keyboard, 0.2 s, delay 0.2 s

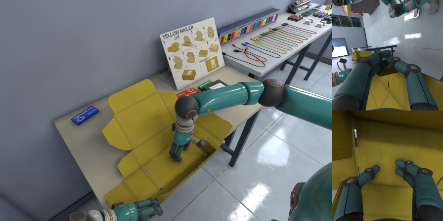R 62 625 431, 0 100 0, -61 0 -79, 34, tips 0 -27 145, 12 25 146, -12 25 146. L -26 610 214, 73 57 38, -50 82 -26, 0, tips 0 3 143, 12 -1 145, -12 -1 145. Base. Camera 1444, 0 68 73, 100 0 0

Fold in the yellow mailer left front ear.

R> z5 L> d11 r2 w27 q7 thumb 0 7 3 index 0 -6 3 middle 0 -5 3
